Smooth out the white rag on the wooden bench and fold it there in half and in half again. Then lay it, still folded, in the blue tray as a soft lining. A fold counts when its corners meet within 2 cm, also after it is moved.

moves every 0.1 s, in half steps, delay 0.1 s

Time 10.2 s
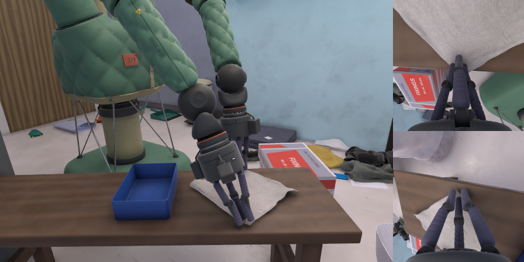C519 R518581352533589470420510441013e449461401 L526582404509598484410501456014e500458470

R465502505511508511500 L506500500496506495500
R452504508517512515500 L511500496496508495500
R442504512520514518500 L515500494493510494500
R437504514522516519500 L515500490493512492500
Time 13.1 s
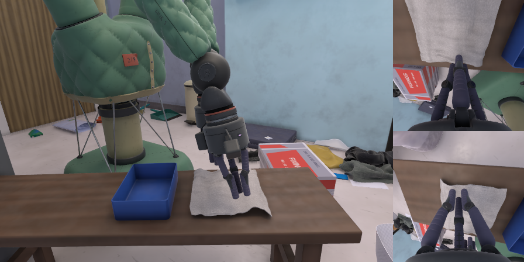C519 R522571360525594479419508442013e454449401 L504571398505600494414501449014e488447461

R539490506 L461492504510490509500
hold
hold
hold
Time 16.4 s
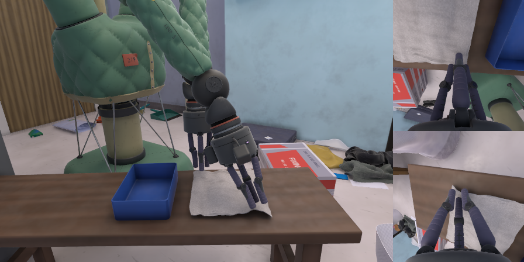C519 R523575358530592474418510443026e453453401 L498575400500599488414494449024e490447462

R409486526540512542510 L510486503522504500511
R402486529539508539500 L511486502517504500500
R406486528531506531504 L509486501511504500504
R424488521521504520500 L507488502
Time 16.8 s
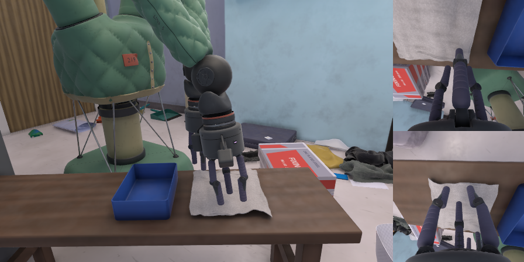C519 R511574361510599490414504449040e452450399 L500574400500600498414499450040e488450461

R446490515511502513500 L504492500500502500500
R469494508505502509500 L503494501
hold
L501496502
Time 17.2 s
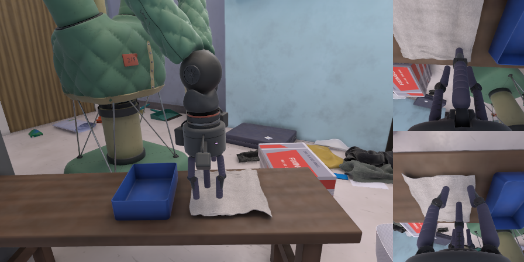C519 R500573364500600500413500451041e449447396 L501573400500600500413500451042e488450461

hold
hold
hold
R497502499 L498504505
R493512494 L497512508500502500500
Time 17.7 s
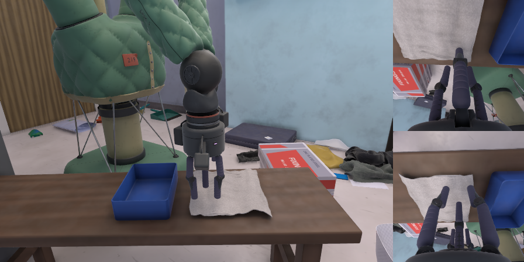C519 R500573364500600500413500451041e449448396 L501573400500600500413500451042e488450461

R490524491 L493524509
R490534491 L493532509
R493534494 L495534508
R497530497499502498500 L498532505
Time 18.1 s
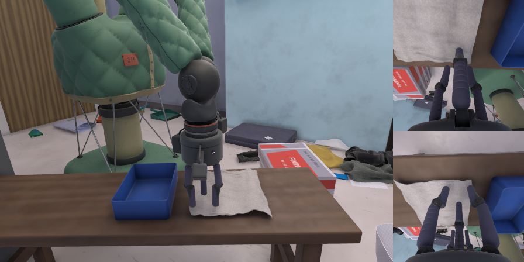C519 R499578362500600500413500451041e449454397 L500578401500600500412500452042e487454461

R499522498 L500524504
R498518501 L499518503
R500512500 L501512502
R499508503500500500490 L498508501500500500490
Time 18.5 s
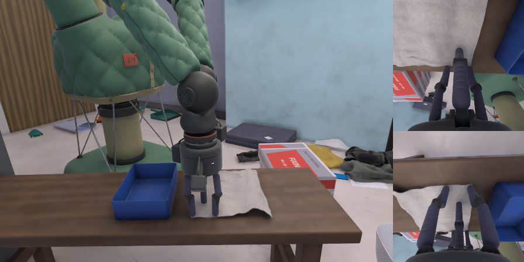C519 R499582362500600500412500452041e448458397 L500582401500600500412500452042e486458462

R500502504 L500504500
R499500509500500500490 L499500496500500500490
R500500511 L499500496
R498500511 L498500494
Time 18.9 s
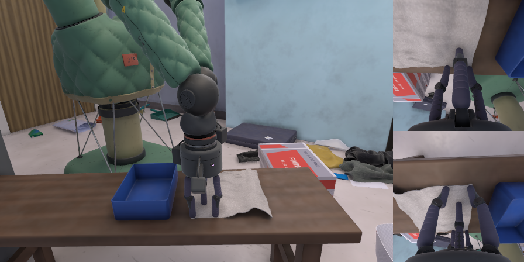C519 R499583362500600500412500452038e448459398 L500583401500600500413500452040e486460462

R498502511500500500490 L498500494500500500490
R499502513500500500490 L498502494500500500490
R499502513501500502490 L498502494500500500490
R497504514501500502490 L499502496500500500490
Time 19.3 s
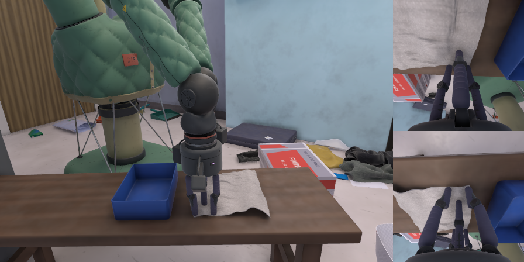C519 R499583363500600499412500452030e449458398 L500583399500600500413500452031e484462461

R498504511501500502490 L497502499500500500490
R497504510500500500490 L498502501500500500490
R497502508502498499490 L498502501500502500490
R497502508502498499493 L499502503500502500493
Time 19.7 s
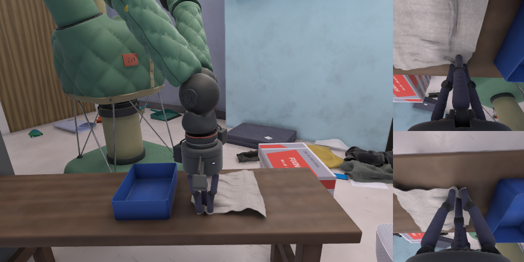C519 R499583364500600499412500452012e449458398 L500583398500600500413500452012e484463461

R496502506500500500494 L497500503498500501494
hold
R498500505501500502500
L500500504500500500500
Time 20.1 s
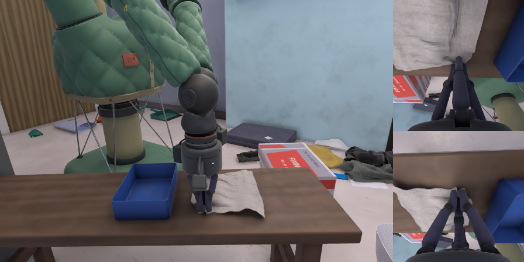C519 R499583364501600499412500452007e449458398 L500583398500600500412500452008e484463461

hold
hold
R498492505 L500492504
R498480505 L500480504
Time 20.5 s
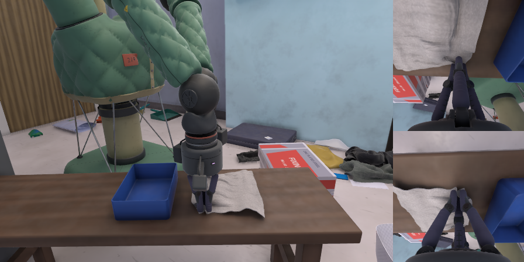C519 R499583364500600500412500452007e449458398 L500583398500600500412500452008e484463461

R499460503 L500460504
R498438501 L499438503
R493416498500498500500 L492418501500498500500
R486402497 L482402498
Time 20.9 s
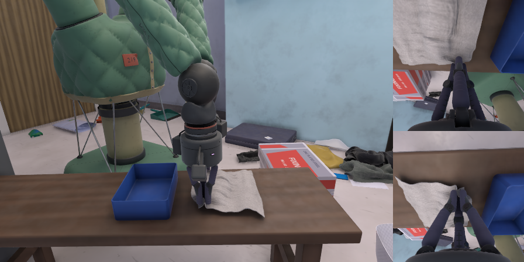C519 R499577365500600500412500452007e449452397 L500577399500600500412500452008e486456461

R477392496500496500500 L471392498500496500500
R470390499500496500500 L463390499500494500500
R464394497500494500500 L459394499500494500500
R463404497500494500500 L456404498501494502500
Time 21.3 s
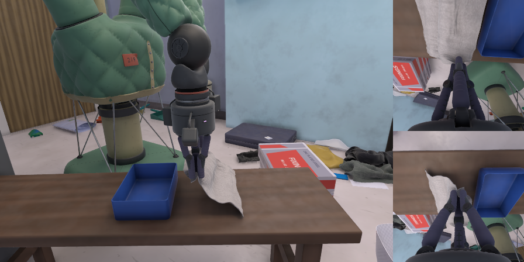C519 R495560364500600499413500450007e446434393 L495559398500600499414500450008e487438460

R471430498 L467430498
R487460499 L485460499
R513492501501498502500 L510492503502498499500
R536512503 L533514502
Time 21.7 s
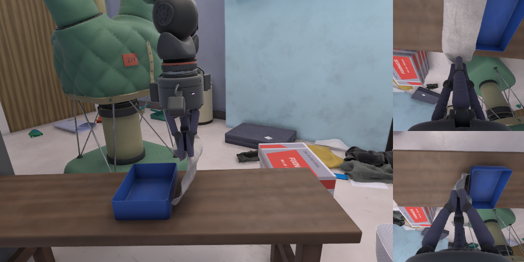C519 R492549363500600500415500448007e442421391 L491549398500600500415500448008e484426460

R557522504 L555522503
R568524504 L571526505
R577526505499500498500 L579524504
R579526504 L581526505
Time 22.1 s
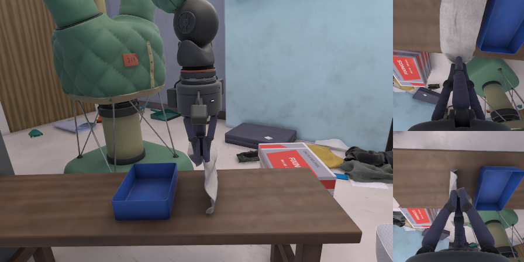C519 R501553363500600500415500447007e447428394 L500553398500600500415500447008e488431460

R579528504496500495500 L579530504
R577532505492500490500 L579534504497500499500
R574536504487500483500 L575538505492500497500
R570538503482500477500 L572538504489500494500
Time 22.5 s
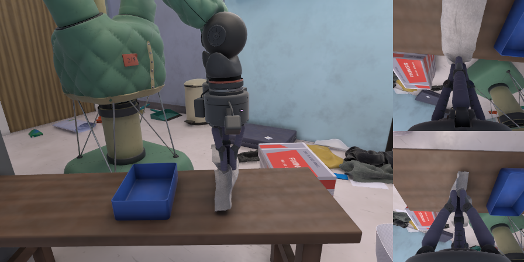C519 R514559364503600498415501448007e454439399 L513559398500600500415500447008e493440463

R566540505478500472500 L566538505484500491500
R555540504475500469500 L555540504483500489500
R536540505479500474500 L536542503483500489500
R515540505486500480500 L512542504488500492500
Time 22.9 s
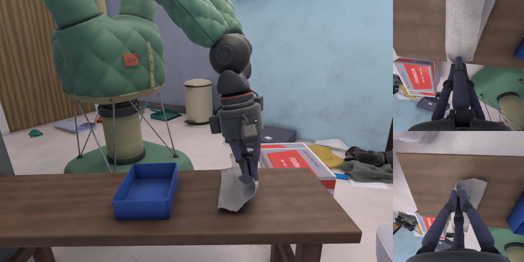C519 R525567364519597484416508447007e457447403 L524567399505599490415499447008e498449467

R497534503 L497534503492500495500
R488524502 L490522502
R490512502 L492512501
hold
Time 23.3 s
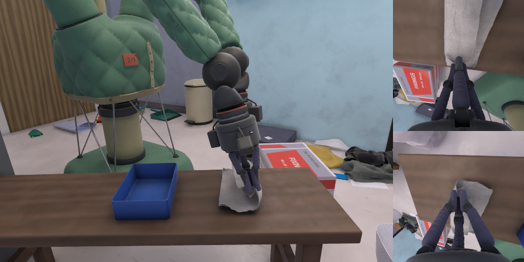C519 R525572364524595482416511447007e456450403 L524572399507599487415499447008e497452467

hold
hold
hold
R491498504503504503500 L494500502500504500500
R482502505507508506500 L493504503500508500500
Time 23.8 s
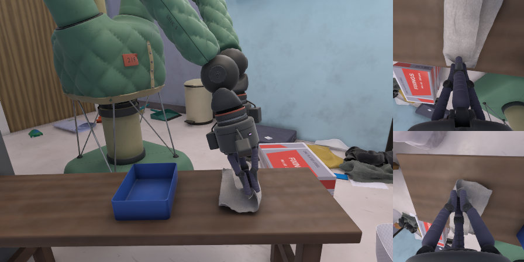C519 R524573364524595482416511447007e456451403 L524573399507599487415499448008e497453467

R468508506510516509500 L487508505501516497500
R458514508513522512500 L485512506501522497500
R453518507515526511500 L483516506503526497500
R455518507515524511500 L485518506503524497500
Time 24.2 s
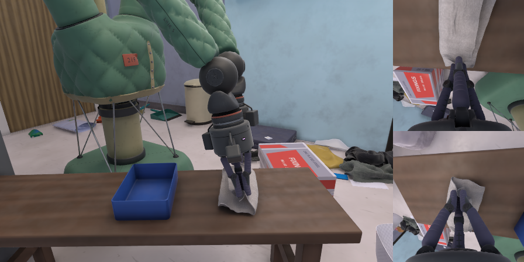C519 R519575365517597486411509455007e455452402 L522575399507599487410500456008e496453467

R465520505509518507500 L489520504499518496500
R478520504 L491522504497512497500
R489522504499506498500 L495522504494506496500
R494522502496502495500 L497520503494502496500
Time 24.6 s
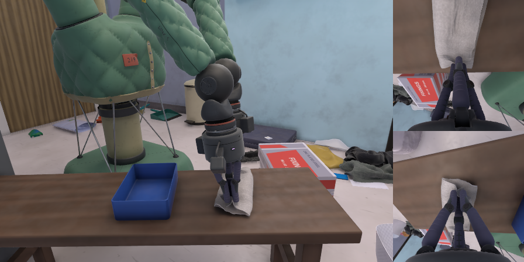C519 R514579366512599490407508465007e454455402 L520579399508599486406502465008e495456467

R494516502 L495516504495500498500
R493510503 L493510503497498499500
R487504505501496502500 L482506505501496502500
R479502508505494507500 L472502506506494504500e490506491
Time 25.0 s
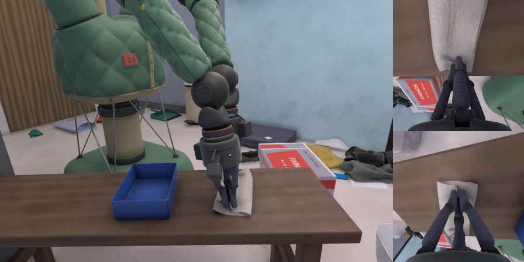C519 R513582366514598488407509465007e453457402 L519582400509598484406503465007e495459467

R473500508505492509500 L465500509508492505500e489502487
R471500509508492510500 L461500511511492506500
R469500510508492510500 L459500510511490506500
R469500510508490510500 L459500510509490507500
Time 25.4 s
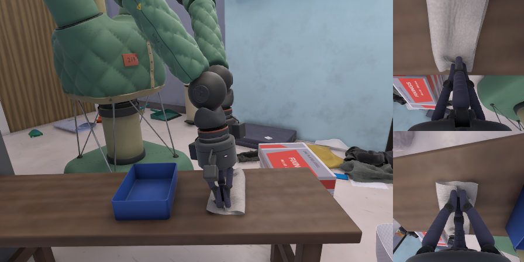C519 R509582366510599492408506461007e452457401 L514582401507599489408502461008e493458466

R469500510506490510500 L459500510509492507500
R469498510506490510500 L458500512509492507500
R469498510506492510500 L459498511511492506500
R469498510508492510500 L459498511511492506500
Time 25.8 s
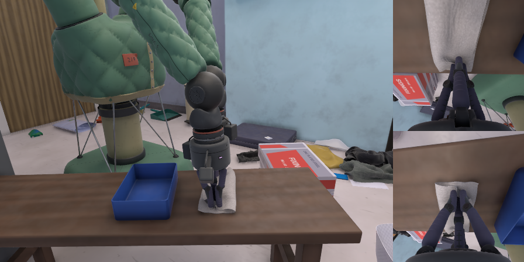C519 R504582367505600496410503456007e451456400 L507582402503600494410500457008e491458464

R475498507505494509500 L467498509508492505500
R481498505505494507506 L473498508506494504505
R488496502 L486496508503496503500
R493496498501498502515 L491496510503498501514
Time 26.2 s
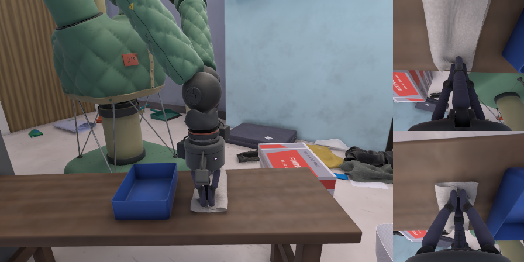C519 R501583368501600499412500453007e450456399 L502582403501600499412500453008e488458463

R498494494 L497496510501500502500
R499494492500500500521 L498496511500500500524
R499496492 L500496511
R499496492500500500512 L501496513500500500517
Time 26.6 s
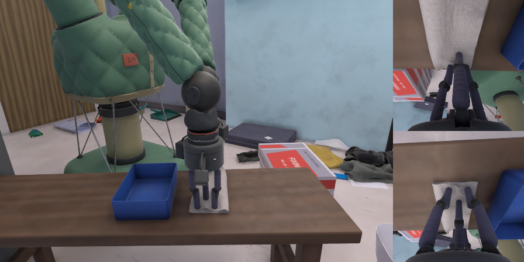C519 R500582367500600500412500453032e450456399 L501582404500600500412500453031e488457463

R499498492 L502496510
R499498492 L501496513
R498498501 L499496513
R495498510 L496498519
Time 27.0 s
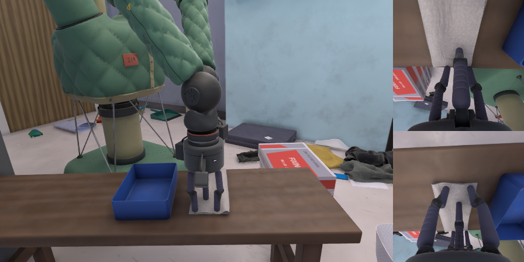C519 R500582366500600500412500453041e450457399 L502582406500600500412500453042e490455463

R493498526 L494498528
R491498538 L491498538
R491498538 L490496536
R491496531 L493496531
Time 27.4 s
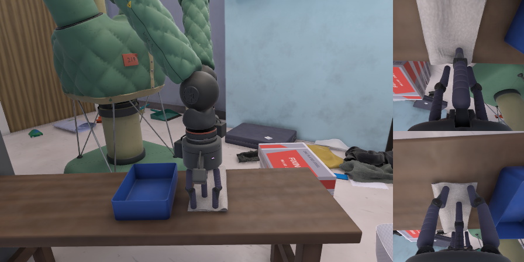C519 R499582370500600500412500453042e450455398 L501582411500600500412500453043e491453464

R495488521 L495488519
R498478511 L499476509
R506462504 L504462505
R513450499 L513450501
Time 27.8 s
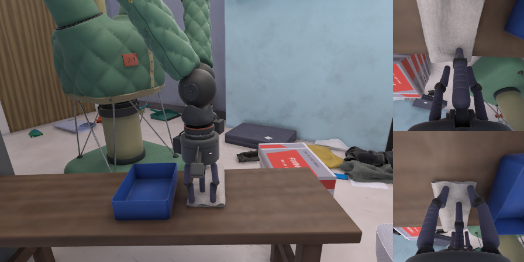C519 R499580373500600500412500453042e450450398 L500580414500600500412500453042e493448465

R517450500 L518452502
R521458498 L520460503
R515472501 L514474503
hold
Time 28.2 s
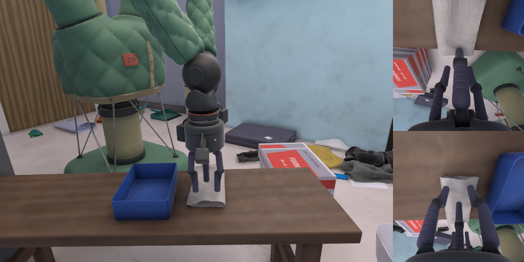C519 R501574373500600500412500453042e451445398 L503574414500600500412500453042e495443466

hold
L501496502
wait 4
L501498502
hold
hold
hold
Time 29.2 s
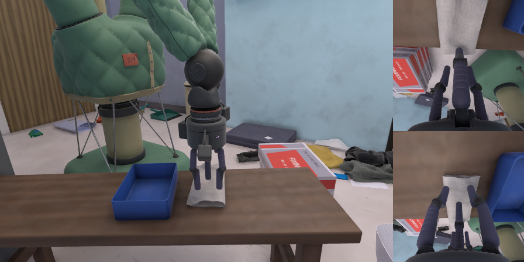C519 R502573372500600500412500453042e451444398 L504573414500600500412500453042e496442466

L500500489500500500495
L499504475500500500486
L500512455
L498518445500502500484
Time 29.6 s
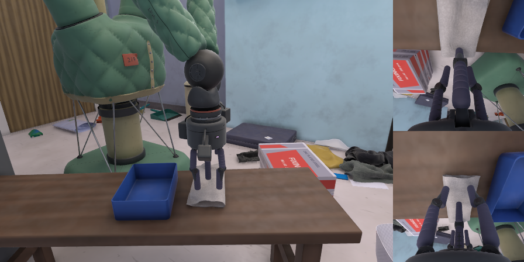C519 R502573372500600500412500453042e451444398 L504573411500600500412500453042e495443465

L498524449
L499530464
L499530481
L500528494
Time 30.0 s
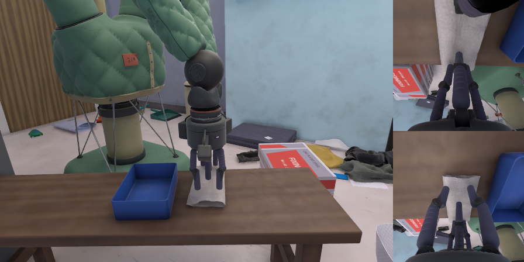C519 R502573372500600500412500453042e451444398 L503579403500600501411500453026e489455462

L500520500
L500514504
L497506510498496501500
L495500515498494501500
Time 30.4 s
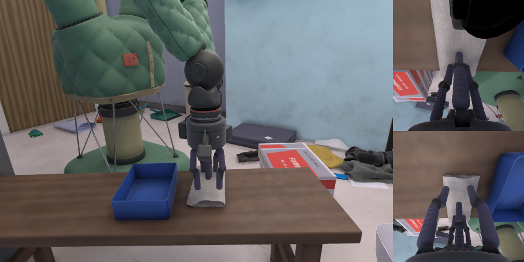C519 R502573372500600500412500453042e451444398 L504582403500600500411500453026e488459463

L495494519500494500500
L493490520500494500500
L495476515
L499462513500498500514
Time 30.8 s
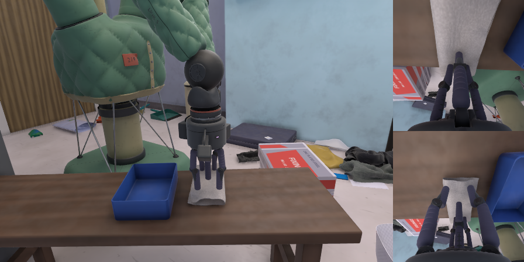C519 R502573372500600500412500453042e451444398 L503582406500600500413500450026e489457463

L510450520500502500500
L519450531500506500524
L521458537500506500500
L519466533500506500500
